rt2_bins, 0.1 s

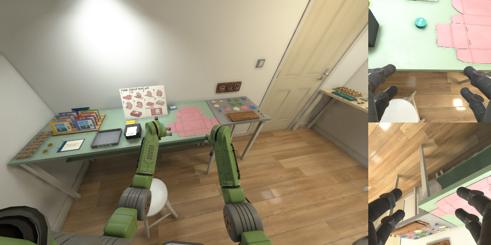R 628 -153 169, 49 -9 -87, 35 93 11, 80, tips 18 -48 147, 18 48 147, -18 48 147, -18 -48 147. L 697 200 168, 62 6 -78, 21 -97 9, 100, tips 18 58 147, 18 -58 147, -18 -58 147, -18 58 147. Base. Camera 116 6 785, 75 5 -66, 6 -100 0

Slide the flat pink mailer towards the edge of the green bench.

0 128 128 128 128 128 128 92 128 128 128 128 128 128 128 128 128 128 128 128 128 128 128 128 128 128 52 128 128 128 128 128 128 128 128 128 128 128 128 146 111 132
